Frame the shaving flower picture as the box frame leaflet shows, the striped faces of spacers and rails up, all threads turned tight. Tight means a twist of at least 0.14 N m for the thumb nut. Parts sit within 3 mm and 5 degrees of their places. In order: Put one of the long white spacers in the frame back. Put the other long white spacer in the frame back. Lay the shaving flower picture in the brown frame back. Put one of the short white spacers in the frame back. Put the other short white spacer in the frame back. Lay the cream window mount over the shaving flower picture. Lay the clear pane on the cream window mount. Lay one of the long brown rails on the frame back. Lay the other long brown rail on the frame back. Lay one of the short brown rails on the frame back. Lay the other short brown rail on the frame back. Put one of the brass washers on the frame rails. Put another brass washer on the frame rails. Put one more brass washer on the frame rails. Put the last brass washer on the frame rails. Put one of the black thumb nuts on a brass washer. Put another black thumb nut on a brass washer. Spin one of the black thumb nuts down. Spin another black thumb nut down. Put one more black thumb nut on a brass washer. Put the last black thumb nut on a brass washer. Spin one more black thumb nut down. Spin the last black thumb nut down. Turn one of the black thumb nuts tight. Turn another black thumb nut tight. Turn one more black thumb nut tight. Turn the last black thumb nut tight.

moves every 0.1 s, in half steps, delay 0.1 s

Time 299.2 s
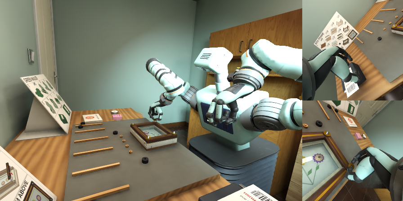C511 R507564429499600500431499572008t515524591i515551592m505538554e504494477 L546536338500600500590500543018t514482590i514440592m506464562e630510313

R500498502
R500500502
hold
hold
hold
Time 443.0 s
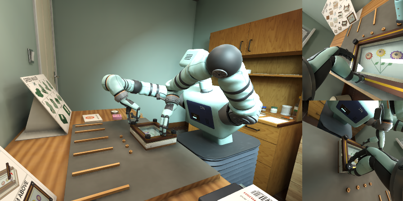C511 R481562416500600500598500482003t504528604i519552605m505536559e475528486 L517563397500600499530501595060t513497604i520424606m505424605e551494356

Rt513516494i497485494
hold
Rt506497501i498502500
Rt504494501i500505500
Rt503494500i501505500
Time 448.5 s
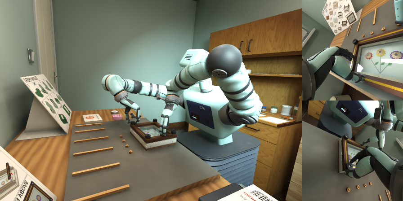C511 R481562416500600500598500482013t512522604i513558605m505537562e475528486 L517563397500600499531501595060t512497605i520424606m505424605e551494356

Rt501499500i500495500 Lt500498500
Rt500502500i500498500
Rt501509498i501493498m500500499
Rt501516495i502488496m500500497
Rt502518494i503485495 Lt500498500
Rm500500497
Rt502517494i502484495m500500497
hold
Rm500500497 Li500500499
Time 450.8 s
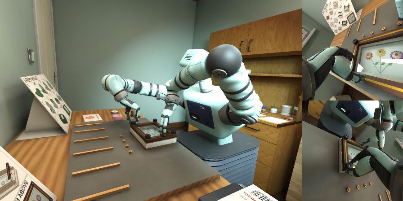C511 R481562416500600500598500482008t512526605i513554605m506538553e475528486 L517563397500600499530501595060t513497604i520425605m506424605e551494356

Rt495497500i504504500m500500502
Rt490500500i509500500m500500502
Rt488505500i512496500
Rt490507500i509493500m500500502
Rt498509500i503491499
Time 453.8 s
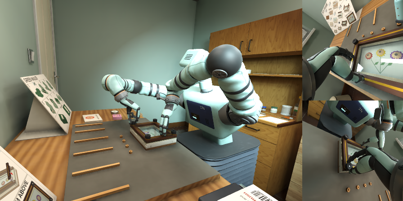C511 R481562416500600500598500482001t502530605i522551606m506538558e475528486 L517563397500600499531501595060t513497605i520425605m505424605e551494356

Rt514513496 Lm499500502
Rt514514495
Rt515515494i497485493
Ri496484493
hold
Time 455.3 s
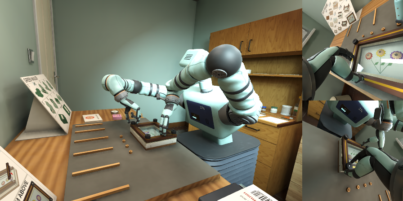C511 R481562416500600500598500482015t513521604i512559605m506538558e475528486 L517563397500600499531501595059t512496604i520425605m505424605e551494356

Rt500499500m500498504
Ri500499500 Lt501499501
Rt500504500i500496500m500499503
Ri500496500
Ri500495500
Rt500504500i500497500
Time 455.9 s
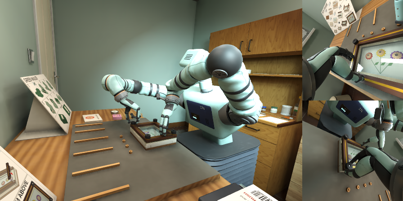C511 R481562416500600500598500482010t513524604i513556605m506536562e475528486 L517563397500600500531500595059t513496605i520425605m505424605e551494356

Rt500504499i500495499
Rt502517494i503482493m500500498
Rt503529487i505471486m500500497 Lt501500500
Rt504532484i506468483
Rt504532484i506468483m500500497
Rm500500497
hold
Rm500500497 Lt501500500
Lt501500499
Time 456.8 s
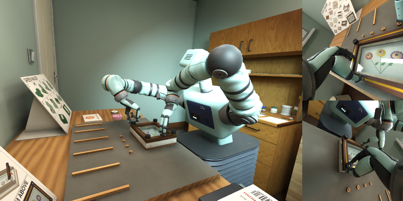C511 R481562416500600500598500482006t513527604i513554605m506537557e475528486 L517563397500600500531500595060t513497605i520425605m505425605e551494356

hold
Rm500500498
Lm499498502
hold
Rm500501498
hold
Lt502500501
hold
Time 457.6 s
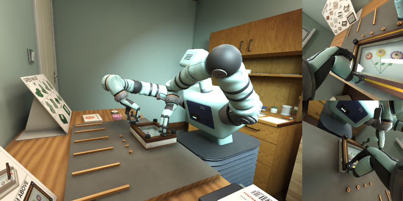C511 R481562416500600500598500482007t513527604i513554605m506538553e475528486 L517564397500600499531501595060t513497604i520425605m505424605e551494356

hold
hold
hold
Lt502501500
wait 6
Lm500497501
hold
hold
hold
R502498500500502500500 Lm499497502
R502498500500506500500
R502498500500508500500
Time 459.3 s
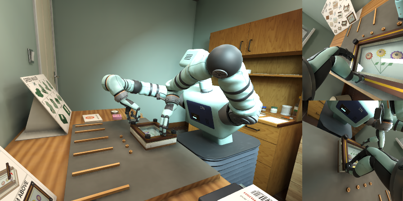C511 R481562416500600500598500481007t513527604i513554605m506538552e475528486 L517564397500600499531501595060t513497604i520425605m506424605e551494356

R502498500500508500500
R502498500500506500500 Lt502502501
R502498498500508500500
R500498498500508500500 Lt502502500
R500498500500508500500
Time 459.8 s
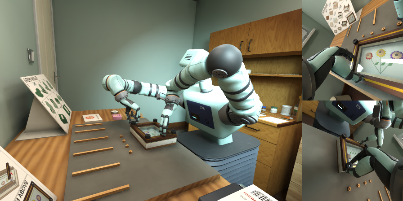C511 R481562416500600500596500474007t512527604i513553605m506538552e474529488 L517563397500600499531501595059t513496605i520425605m505425606e551494356

R502498500500508500500
R502498498500508500500
R500498498500508500500
R502498498500508500500 Lt502503500
R502498498500508500500 Lm500496501
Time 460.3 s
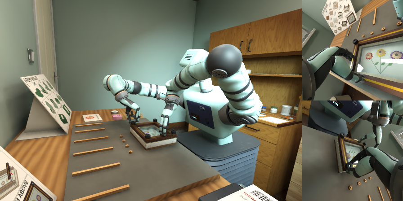C511 R481562416500600500594500467006t510527604i513554605m506538552e474530490 L517563397500600499531501595060t513496605i520425605m505424605e551494356

R502498500500508500500t508532483
R502498502500506502500
R502498502500506500500t507529486i505472486
R502498502500508500500t507532484i506469484
R502498502500508500500
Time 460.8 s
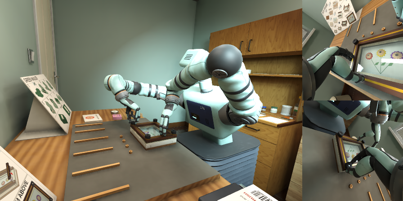C511 R481563415500600500592500461006t511527604i513553605m506538552e474531491 L517563397500600499531501595060t513497605i520425605m506425605e551494356

R502498502500508500500 Lm499495501
R502498500500508500500t508532483
R502498500500508500500
R502498502500506500500 Lt502502499
R502498502502506500500
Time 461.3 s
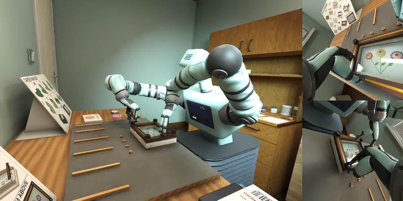C511 R481563415500600500589500454006t510527604i513553605m506538552e473531493 L517563397500600500531500595060t513497605i520425605m505425605e551494356

R502498502502508500500
R502498502500508500500 Lm499495502
R502498500500508500500t510532483
R502498500500508500500
R502498502500506500500 Lt502502501
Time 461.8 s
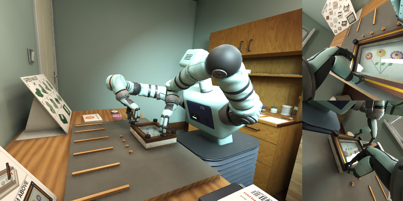C511 R481563415500600500585500447005t509527604i514553605m506538552e473532495 L517564397500600499531501595061t513498604i520425605m505424605e551494356

Lt502501501
Rt512532483
Lt502500500
hold
Rt506517494i502483494 Lm500494502
Rt499500500i500499500
Rt500499500i500501500 Lt501500500
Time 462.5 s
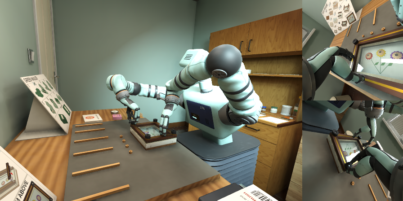C511 R481563416500600500584500446006t509527604i513553605m506538552e473532496 L517564397500600499531501595061t513497604i520425605m505424605e551494356

Rt501499500i501501500
R500498498t501499500i500502500
Rt501498500i500502500 Lt501500501
Rt502490500i500509500m500499504
Rt503489500i500510500m500499505
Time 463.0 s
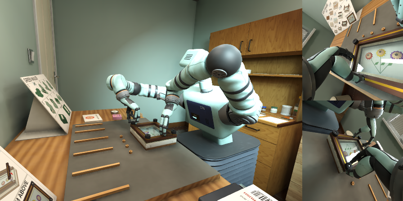C511 R481562416500600500584500446011t509523604i513557605m506538552e473532496 L517563397500600499531501595060t513497604i520425605m506424605e551494356

Rt503492500i500507500m499500506
Ri500502500m499500505 Lt500501500
Rm500500505
Lm499495501
Rm500500502
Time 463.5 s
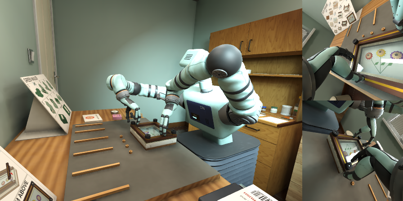C511 R481562416500600500584500446024t512514604i513564605m505537562e473532495 L517563397500600499531501595060t513497605i520425605m505424605e551494356

hold
hold
hold
Lt500501499m500496501
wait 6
Lt500500501
hold
hold
R502498500500486500500 Lt499499500m500496502
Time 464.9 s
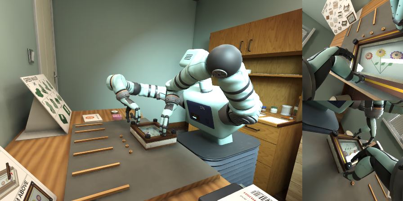C511 R481562416500600500584500446024t512514604i513564605m505537562e473532496 L517564397500600499530501595060t513497605i520425605m505424605e551494356

R502498500500472500500
R502498498500468500500
R502498498500470500500 Lt499500500
R502498498500468502500
R500500498500468502500
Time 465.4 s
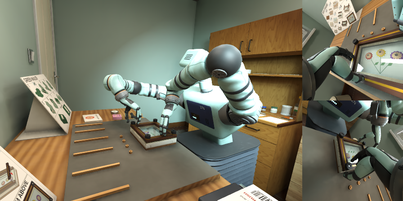C511 R481562416500600499596500472024t512514604i513564605m505537562e474529489 L517563397500600499530501595060t513497604i520425605m505424605e551494356

R502498498502468500500
R502498498502468500500
R502498498500468500500
R502498500500468500500
R502500500500468502500
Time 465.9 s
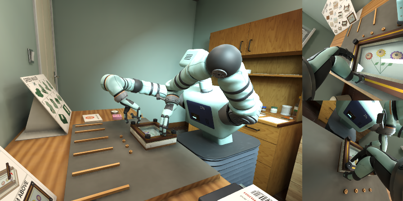C511 R481562416501600500600499500024t512514604i513564605m505537562e476526482 L517563397500600499530501595060t513497604i520425605m505424605e551494356

R502500498500472502500
R502498500500484500500 Lm500497502
R502498500500494500500
Lt499499501
hold
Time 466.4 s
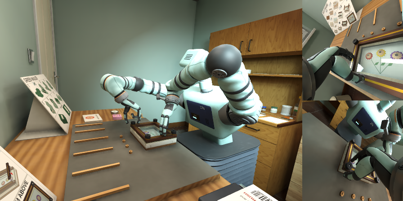C511 R481562416500600500599500516024t512514604i513564605m505537562e478523478 L517563397500600499530501595060t513497605i520425605m505424606e551494356

Rt501502501i500497500
Rt501504501i500495500 Lt499499500
Rt501505501
Rt500505500i499495500 Lm500496501
Rt500505500i500495500
Rt500505500i500495500
